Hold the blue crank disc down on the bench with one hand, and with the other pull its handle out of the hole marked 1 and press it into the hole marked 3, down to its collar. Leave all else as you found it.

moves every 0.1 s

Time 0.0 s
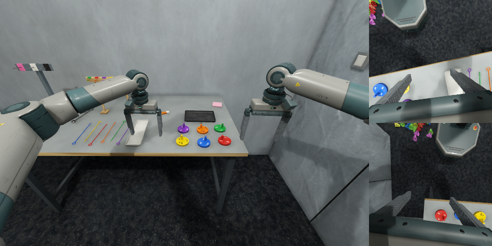C534 R577604367500600500400500508128e631549302 L452616391500600500400500508128e393558330

R500499499500500500460 L500499499500500500460
R499499499500504500460 L507500500503500500460
R498500500500510500460 L518502502507499500460
R495501504500517500460 L532504504512498500466
R490503509500523500460 L544505506516498501500
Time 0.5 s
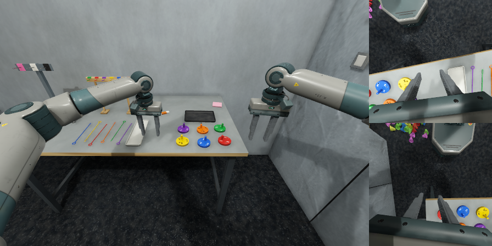C534 R576605368500600500402500521037e630549303 L459617392500600509400499506062e394558331

R483504516500527500474 L552505507519498501500
R477506523500529500500 L555505508520498500500
R471508533501530500500 L556504508521498500500e530504511
R465509541501530500500 L556504508521498500500e533504511
R460509547501530500500 L557503507521498500500
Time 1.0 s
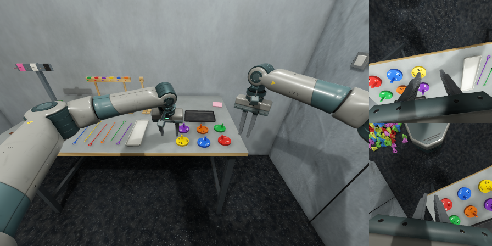C534 R565608381500600499420500560022e618549312 L482619396497593537400496502062e405560335

R458510551501530500500 L557503507521498499500
R457510552501530499500 L556504507521498499500
R457512552501530499500 L556505507521498499500
R459513547501528499500 L552507506520498499500e546515507
R463515541502524500500 L546506505518499499500e542512505
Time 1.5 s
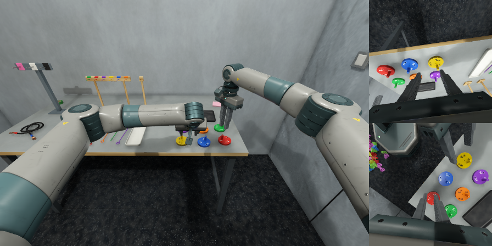C534 R548613403500600498452501588022e588551326 L506621399496578563400497498062e424564339

R466515535502522500500 L540506504516499499500
R471516526502519499500 L534507502514499499500
R475516516502516499500 L527507502512499499500
R480517508502513499500 L522507502510500499500
R482517505501512500500 L521507502509500499500
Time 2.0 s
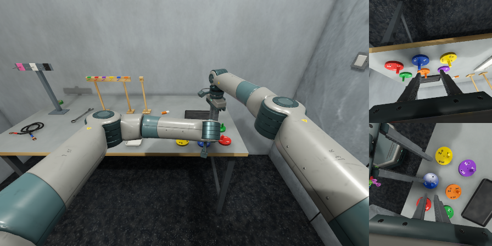C534 R537621413500600500476500597022e562555330 L519625401496565576400499496062e437570339

R483517504501511500500 L520508501508500500500
R483517501501511500500 L519508501508500500500
R486517495501510499500 L515508501508499500500
R490517490501510499500 L515509500507500499500e518510498
R494515488501508500500 L512508500506500499500
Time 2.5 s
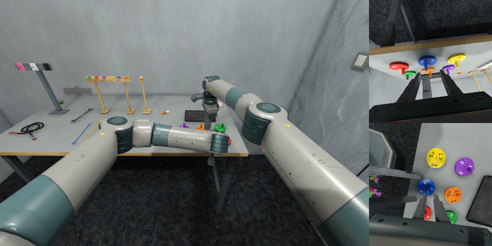C534 R530628413501600500492500600022e553559330 L526629401496556582400500495062e446575339

L508504500504500500500
hold
hold
hold
L500499499
R500499497
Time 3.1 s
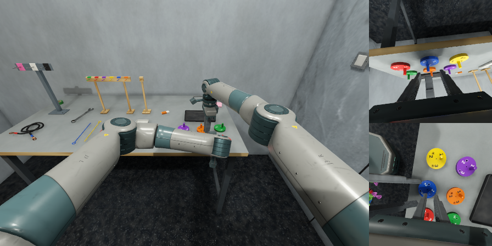C534 R530630412500600500495500600022e559560331 L528630402496554584400500495062e448576338

hold
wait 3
R499502497499501500500 L498503505
R499506497 L497509512
R498510497 L497515517
R499512497 L497518517500500499500
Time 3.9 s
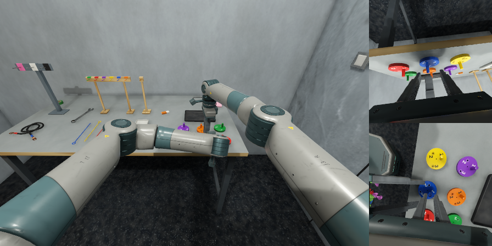C534 R529632412500600499495501600022e556562331 L527633405495554584400500495062e448577338

R500514497 L499519512
R500515497 L499517506
R500514497 L500515502
R500512497 L500512500
R500507497 L500509499e504503499
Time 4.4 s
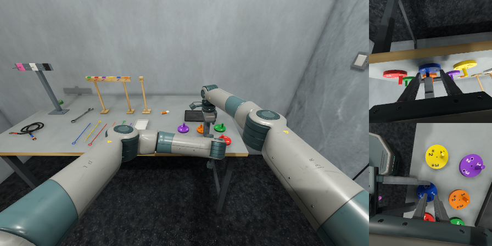C534 R529638412500600499495501600022e555565330 L527640408496555584400500495062e448583337

L499507499e503502499
L499507499
L499507499
hold
R501500498500500500478
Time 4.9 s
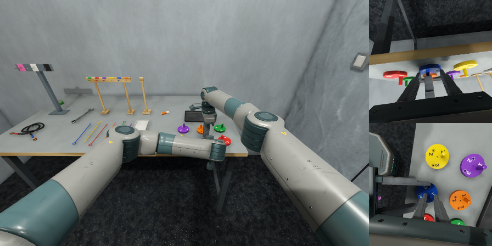C534 R529640412500600500495500600022e554566331 L527641409496553585400500495062e449583338

hold
hold
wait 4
R501498498
R501496498
R501493498
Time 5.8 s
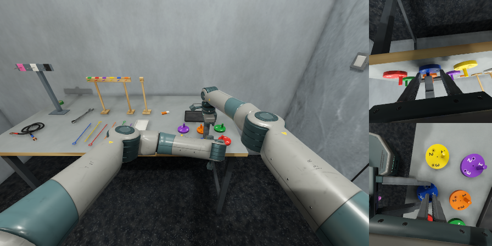C534 R529640412500600499495501600010e554566331 L527641409496553585400500495062e449583337

R501490498
R500486498
R500485498
R500487495
R500494491
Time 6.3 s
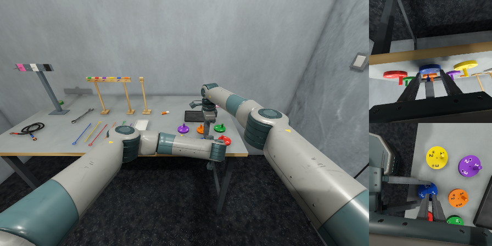C534 R529635412500600500496500600010e556564331 L527641409496553585400500495062e449583338

R501497482
R501499475
R501501473
R501502477
R500502485499500500500
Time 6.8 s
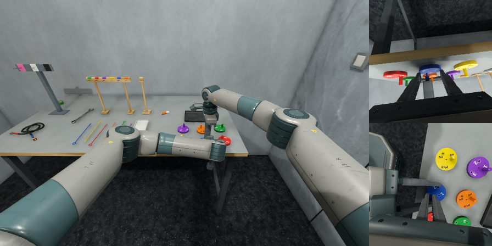C534 R529635404500600500495500600010e573563330 L527641409496553585400500495062e449583338

hold
hold
R500500498
hold
R500500499
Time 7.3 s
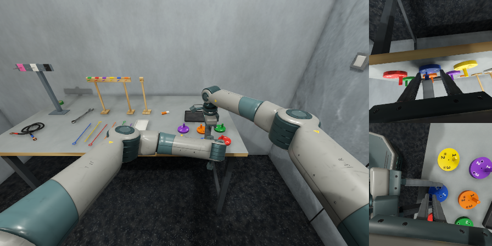C534 R530636402500600500495500600010e574564330 L527641409496553585400500495062e449583338

hold
hold
R500502500
R500504500
R500505500
R500505500
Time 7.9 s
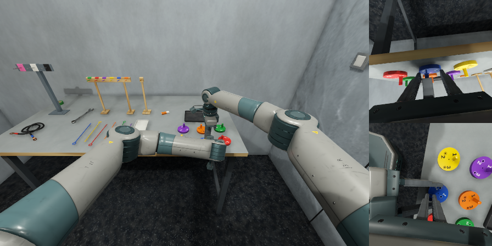C534 R530637402500600499495501600010e574564330 L527641409496553585400500495062e449583338

R500506500
R500508500
R500512500
R500514500
R500513500
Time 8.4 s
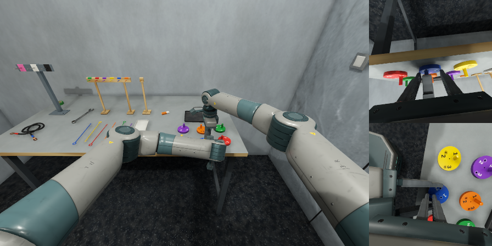C534 R530639403500600500495500600010e573566330 L527641410496553585400500495062e449583338

hold
R500505500
R500502500
R500500500
R500499499
R500498499
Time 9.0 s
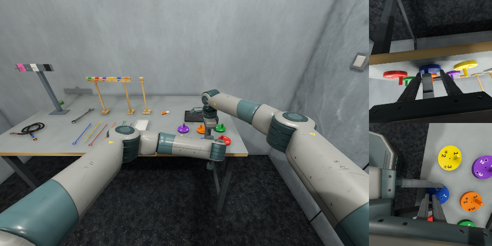C534 R530640402500600499495501600010e573566330 L527641409496553585400500495062e449583338

hold
hold
R500498500500500500511
hold
hold
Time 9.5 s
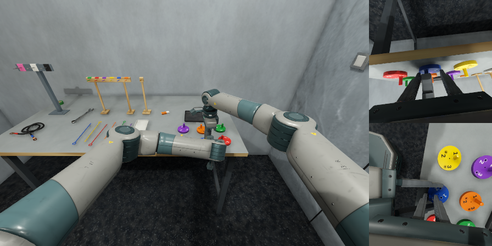C534 R530639402500600500495501600021e574566330 L527641409496553585400500495062e449583338

R500500499
R500499499
R500494499 L499502499
R500486499 L499495498
R500471500 L499485494
R499457502500500500540 L499473488
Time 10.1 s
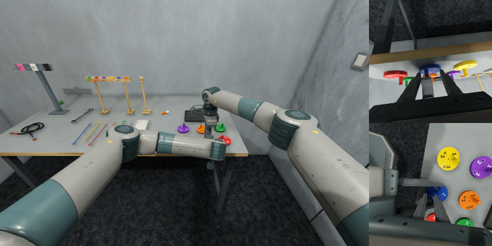C534 R530637402500600499495501600021e574563329 L527640408496554584400500495062e448582337

R499446505 L500462475e495481504
R499444508 L501459463e496478504
R505448513 L502461453e499481503
R510453517 L502465450e503485502
R515462517 L501471456e502486502
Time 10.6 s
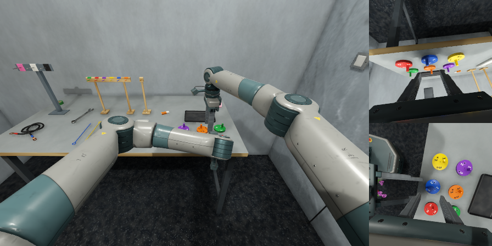C534 R531616406500600499495501600061e567551330 L528626396497554584400501495062e446574339

R515471513 L501477467e504490501
R511483507 L500485480
R506492502
hold
hold
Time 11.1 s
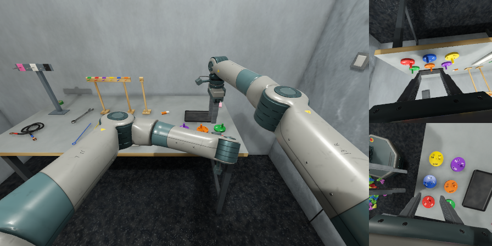C534 R535607411500600499495501600061e560547330 L528618385496554584400501495062e447571339

hold
hold
hold
hold
hold
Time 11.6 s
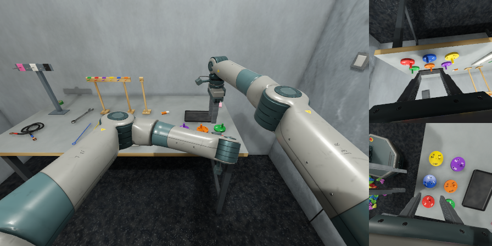C534 R535607411500600499495501600061e560547330 L528618385496554584400501495062e447571339

R500499497
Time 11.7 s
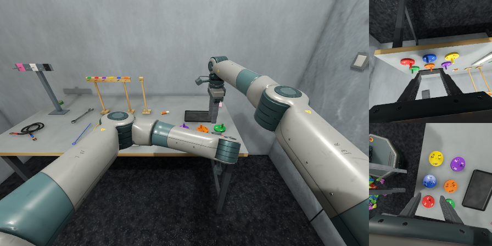C534 R535607411500600499495501600061e560547330 L528618385496554584400501495062e447571339

hold
hold
R500499497
done
